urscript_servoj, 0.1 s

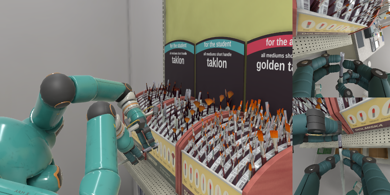R joints 91 34 -39 121 73 -80 162, 392 115 196, 24 70 -68, 54 -68 -50, 3, tips 0 -10 145, 12 9 146, -12 10 146. L joints 161 -19 129 134 -75 -101 35, 445 143 208, 52 -51 -68, 8 -76 64, 3, tips 0 11 129, 12 -9 130, -12 -9 130. Torso joints 449. Camera 564 -833 520, -14 98 -15, 99 14 -2
servoj([1.5886, 0.5929, -0.6805, 2.1203, 1.2667, -1.3943, 2.8349]) # right
rq_move(249) # right
set_thumb([0.000, -0.010, 0.145]) # right
set_index([0.012, 0.009, 0.146]) # right
set_middle([-0.012, 0.010, 0.146]) # right
servoj([2.8090, -0.3343, 2.2549, 2.3450, -1.3109, -1.7570, 0.6027]) # left
rq_move(249) # left
set_thumb([0.000, 0.011, 0.129]) # left
set_index([0.012, -0.009, 0.130]) # left
set_middle([-0.012, -0.009, 0.130]) # left
set_torso([0.449])

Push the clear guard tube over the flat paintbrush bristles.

servoj([1.5897, 0.5927, -0.6802, 2.1158, 1.2633, -1.3930, 2.8334]) # right
rq_move(255) # right
set_thumb([0.000, 0.004, 0.137]) # right
set_index([0.012, -0.003, 0.140]) # right
set_middle([-0.012, -0.004, 0.140]) # right
servoj([2.8111, -0.3395, 2.2570, 2.3504, -1.3118, -1.7588, 0.6026]) # left
rq_move(255) # left
set_thumb([0.000, 0.002, 0.123]) # left
set_index([0.012, -0.001, 0.126]) # left
set_middle([-0.012, -0.001, 0.126]) # left
